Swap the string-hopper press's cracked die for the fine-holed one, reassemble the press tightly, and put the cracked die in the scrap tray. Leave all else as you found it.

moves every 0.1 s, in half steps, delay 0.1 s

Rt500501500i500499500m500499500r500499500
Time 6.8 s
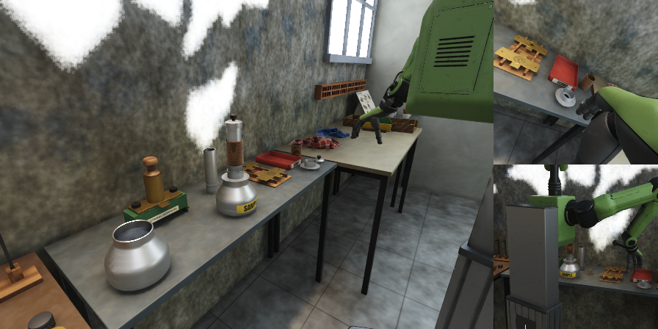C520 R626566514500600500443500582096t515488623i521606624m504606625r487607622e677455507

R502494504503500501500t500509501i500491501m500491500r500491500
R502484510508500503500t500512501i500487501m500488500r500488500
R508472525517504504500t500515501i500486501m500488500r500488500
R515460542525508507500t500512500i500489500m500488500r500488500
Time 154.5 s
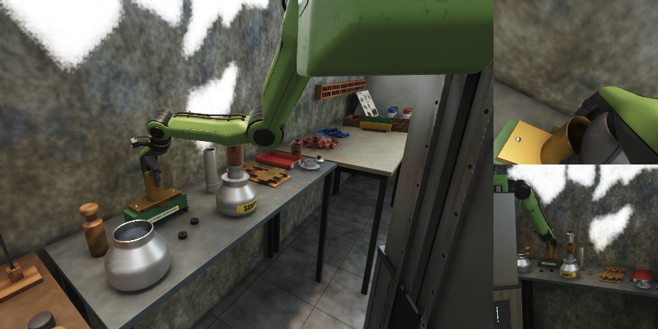C520 R426578445501600502433499575049t515514625i522579626m504579625r487571622e516530414

R501476497
hold
hold
hold
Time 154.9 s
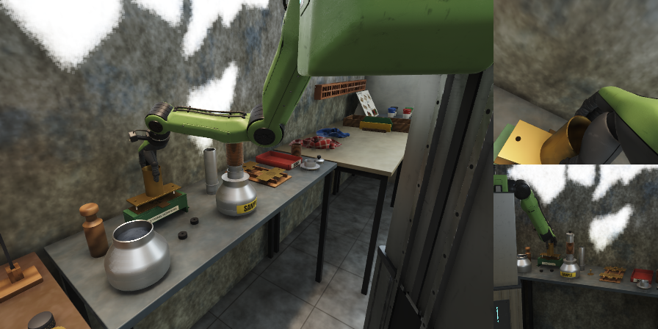C520 R426575445501600502433499575049t515514625i522579626m504579625r487571622e516530415

R501494497
hold
R501494494
R501494494
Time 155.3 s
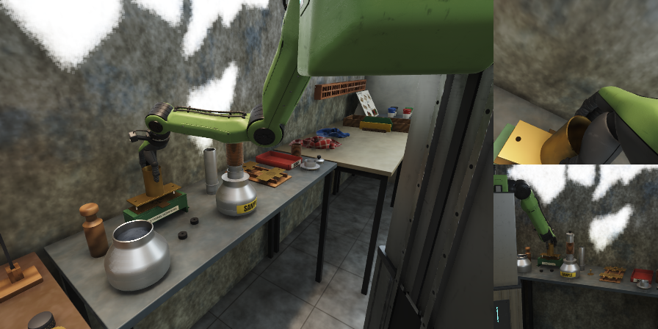C520 R426575445501600502434499575049t515514625i522579626m504579625r487571622e516530415

hold
hold
R508484497502500499500
R519470497504500499500
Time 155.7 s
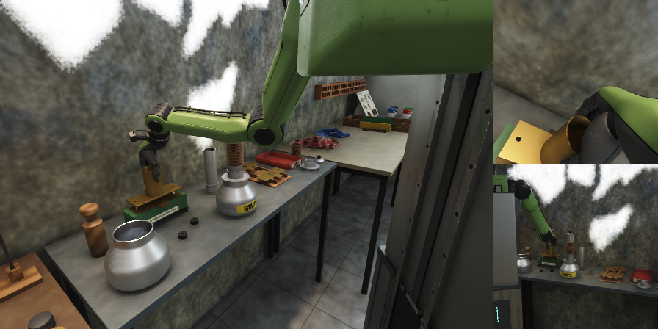C520 R426575444501600502433499575049t515514625i522579626m504579625r487571622e516530415

R538448492506500498500
R555430485509500496500
R570414475511500495500
R582410468511500495500
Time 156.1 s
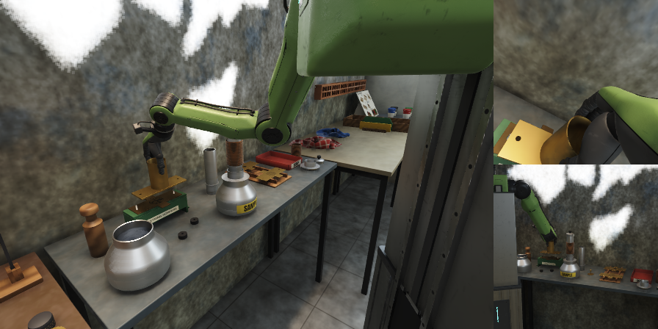C520 R433566443502600507434496575049t516514625i522579626m504579626r487571622e523530418

R588416459511498495500
R591430452511496495500
R585482451505488497500
R575538453499480496500
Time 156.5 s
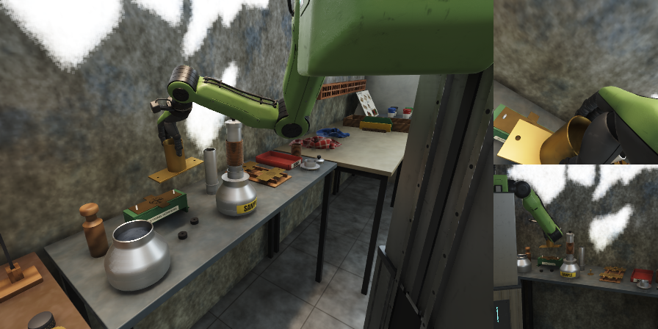C520 R453549435504599516432491572049t516514625i522579626m504579626r487571622e539527426

R557584463492478496500
R540608474489480498500
R534620480486482500500
R537616483487484502500
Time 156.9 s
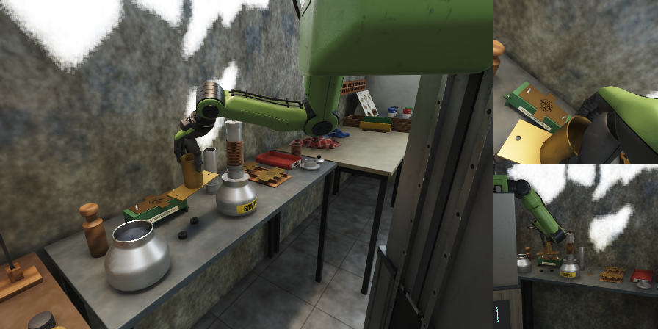C520 R464568429504599511421496562049t516514625i522579626m504579626r487571622e556527423

R544610483487488502500
R548598485488490503500
R540578488491492504500
R528556491494492502500
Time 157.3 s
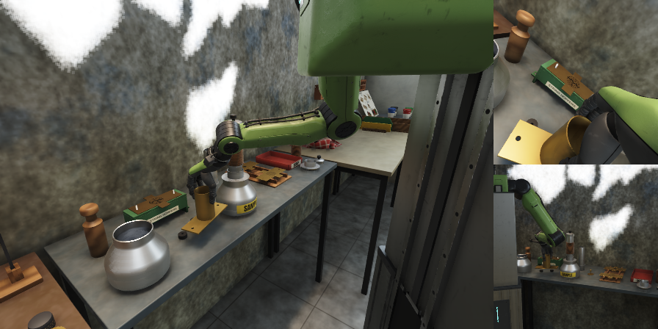C520 R472589426503600504417500555049t516514625i522579626m504579626r487571622e564527418

R513538494498494501500
R504524495500496500500
R499514496500498500500
R501512497500498500500t502528494i498483497m501489497
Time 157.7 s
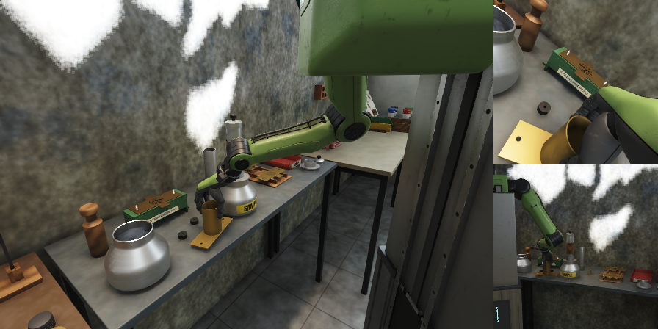C520 R475599425502600501414501552049t516514625i522579626m504579626r487571622e567528415

Rt500510499i499494499m500496499
Rt500499500i500501500m500501500r500501500
Rt500498500i501502500m500502500r500503500
Rt500497500i501503500m500503500r500504500
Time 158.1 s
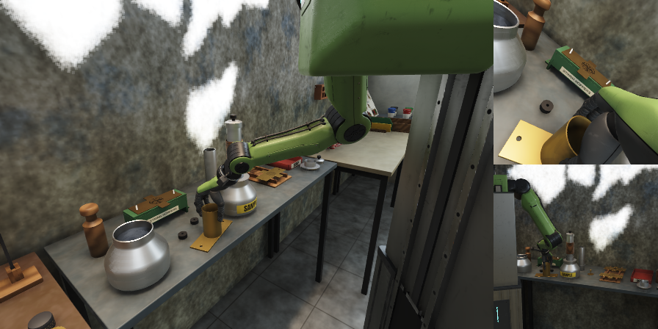C520 R475600425501600501414501551053t516512625i522581626m504580626r487572622e566529414

Rt500497500i500504500m500504500r500505500
Rt500489499i500511500m500511500r500516500
Ri499510500r500517500
Rt499493500i499506500
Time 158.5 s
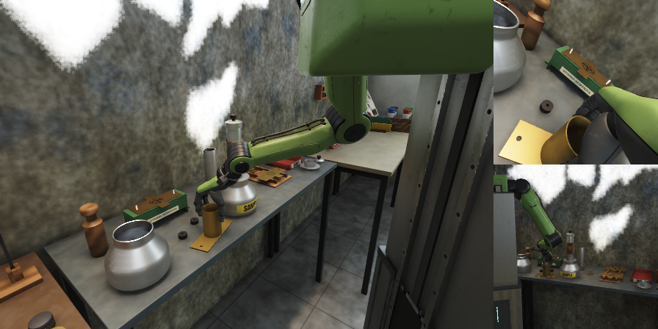C520 R475600424501600501414501551063t516508625i522586626m504585626r487579622e566529414

hold
hold
R500498500t500501500
R500496500
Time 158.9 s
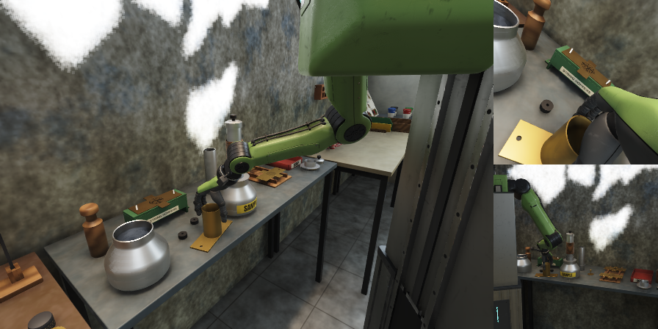C520 R475600424502600501414501551076t515501624i521592626m504592626r487592622e566529414

R500496500
hold
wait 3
R498500501
hold
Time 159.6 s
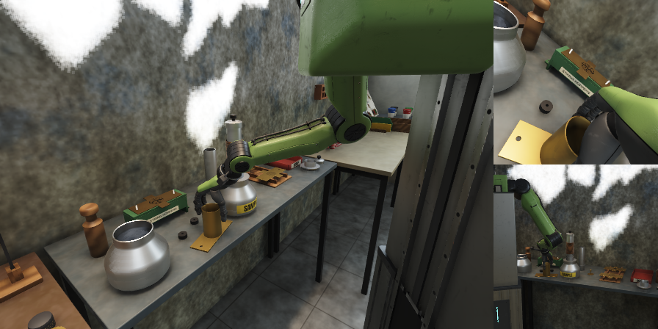C520 R475600424502600501414501551075t515502624i521592626m504592626r487592622e567528414

hold
hold
R500492500t500505500i500496500m500495500r500495500
R502480499501500502500
R502462499503500501500t500505500i500496500m500495500r500495500
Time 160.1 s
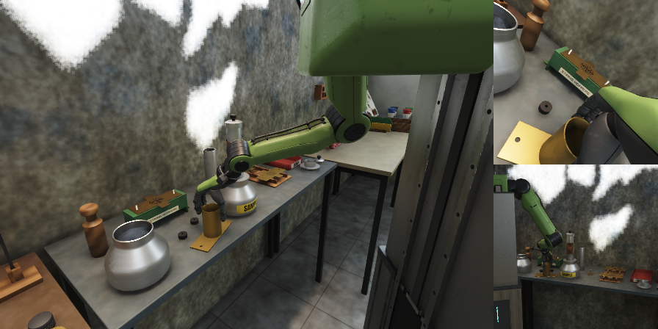C520 R475599425501600501414501551071t515504624i521590626m504589626r487590622e566528415

R498446497504502499500t500501500i500501500m501500500r500498500
R477428487504502499500t500509500i500496500m500497499
R454418473506500501500t500501500i500498500m500499500
R430420455504496499500t500507500i500496500m500497500
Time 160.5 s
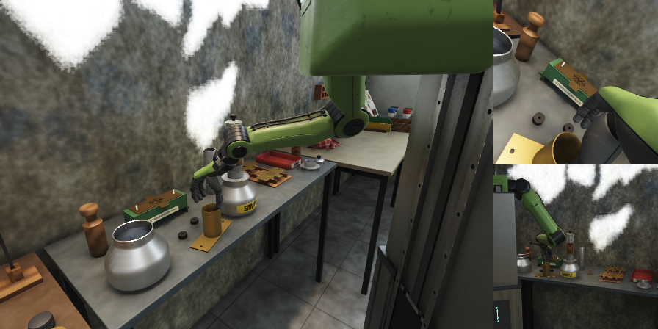C520 R471584422501600504414498551060t515511624i521586626m504585625r487587622e565527418

R417430442502494496500t500497500i500500499m500501500
R411434434499488496500m500501500
R414432432498484497500i500501500
R422430429496482498500
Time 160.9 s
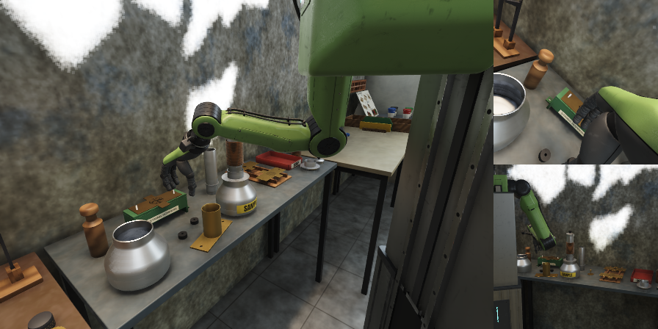C520 R455571411503600505411500546062t515509625i521586625m504586625r487587622e551536409

R428426428494480499500
R434422426494476499500
R440418424494474499500
R448412424496472501500
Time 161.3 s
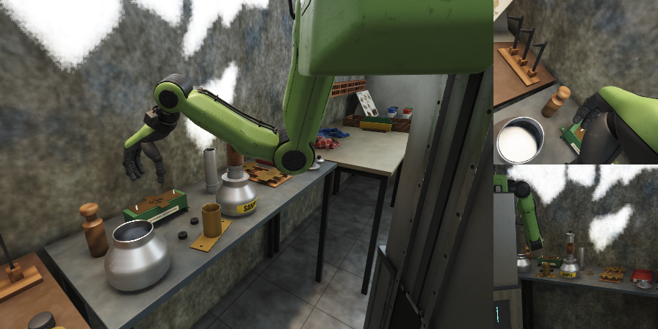C520 R441555396503600502405502532063t515508624i521586625m504586625r487587622e530541394

R453410425497470502500
R461412430497470502500
R470418436497472502500
R479434449498478504500
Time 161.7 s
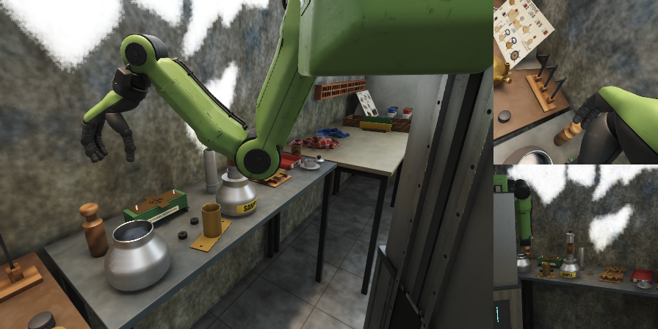C520 R431537381502600501401502511063t515508624i521586625m504586625r487587622e510538381

R486452464499484503500
R493468476498488501500
R496478483498492501500
hold
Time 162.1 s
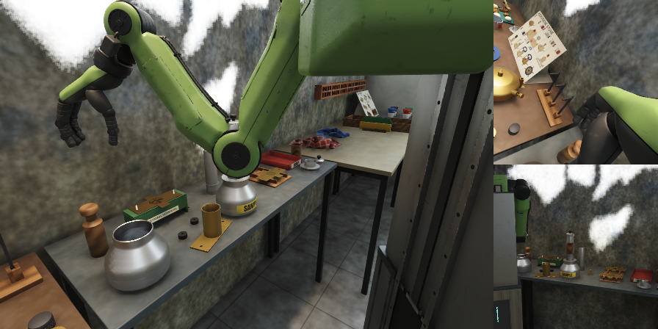C520 R429527374500600500400500500063t515508624i521586625m504586625r487587622e500534374

hold
R500500500
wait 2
Rt500497500i499503500m500495499r500499500
Rt500491501i498509501m500478490r500484496
Rt500485500i496516500m501465472r501461478
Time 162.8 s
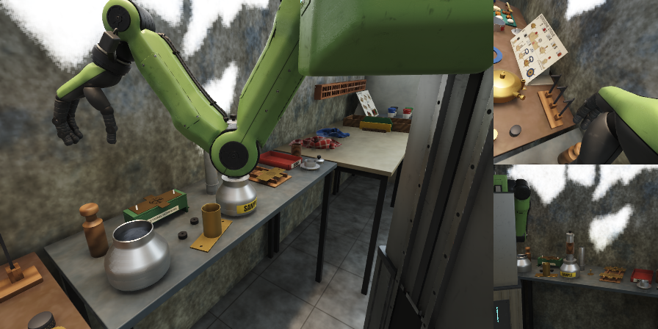C520 R429527374500600500400500499064t515507625i520588626m504583625r487585622e499534373

Rt500484498i495515498m502466460r502459459
Rt500489498m502481462r503472455
Ri498504499m501493478r502491470
hold
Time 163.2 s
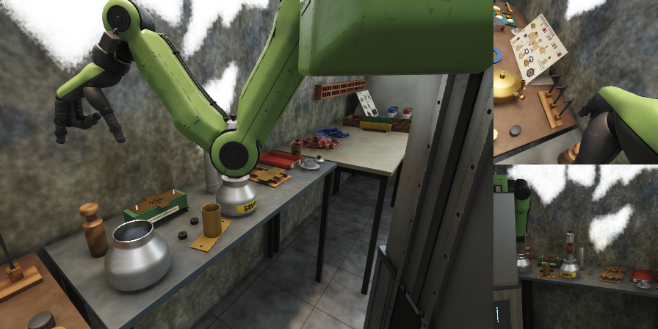C520 R429527374500600500400500499071t515488623i515605624m506544578r490539573e499534373

Rm500500497r500500494
Rm500500498r500501496 B500500501
B500500505
B500500513
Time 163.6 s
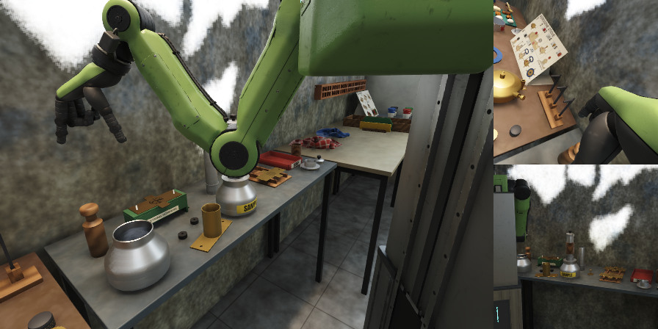C520 R428527373500600500400500498071t515488623i515604624m506544574r490540566e499534373

B499500522
R498500497 B499500532
B500500540
B501500548
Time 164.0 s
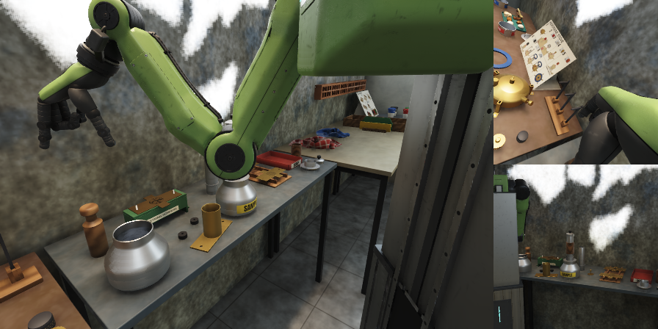C520 R426527364500600500400500491071t515488623i515604624m506544574r490541566e497534370

B501500556
B500500563
B500500568
B500500573
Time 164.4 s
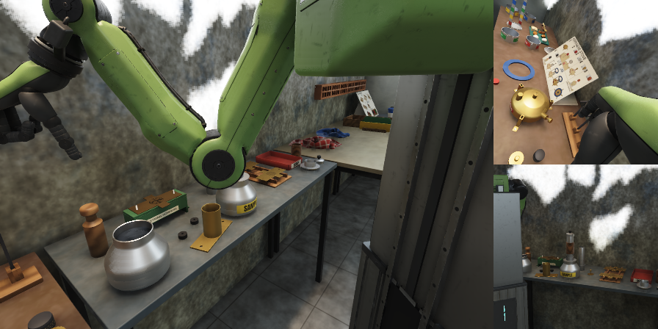C520 R422527343500600500403500475071t515488623i515604624m506544574r490541566e491534360

R501498497 B501500578
B501500581
B501500584
B501500586
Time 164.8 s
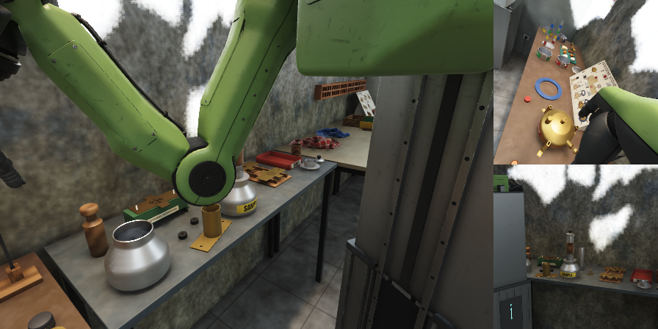C520 R423527312500600500411500454071t515488623i515604624m506544574r490541566e486534346

B501500586
B501500584
B501500582
B501499579
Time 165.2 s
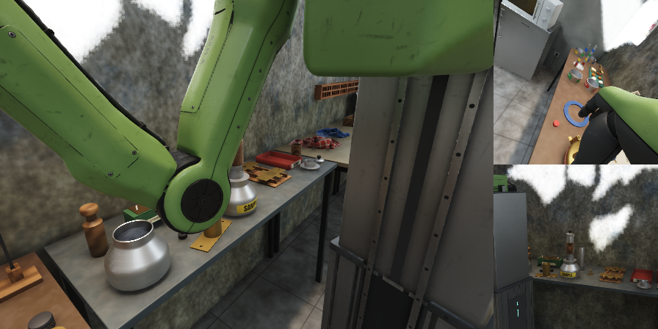C520 R432527281500600500426500433071t515488623i515604624m506544574r490541566e485534329

B501499576
B501499571
R502500501 B501499565
B501499558
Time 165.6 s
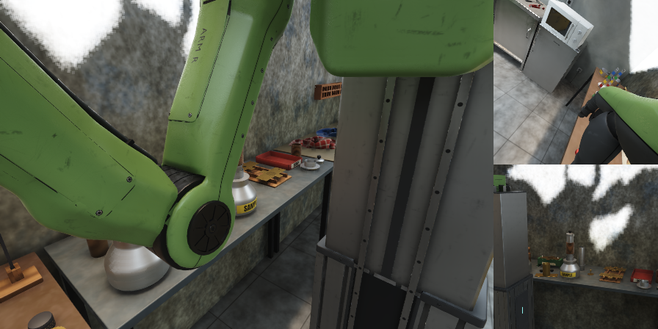C520 R446527256500600500442500419071t515488623i515604624m506544574r490541566e487534314

B501499550
R499500502 B501499543
B501499534
B501499526
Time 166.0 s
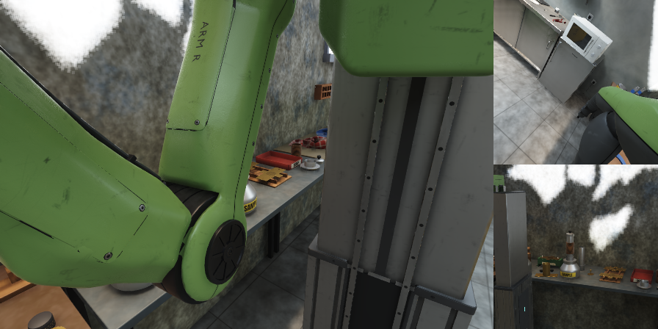C520 R457527241500600500454500411071t515488623i515604624m506544574r490541566e491534304

B501499517
R499500502 B500499507
B494499501
B483499499
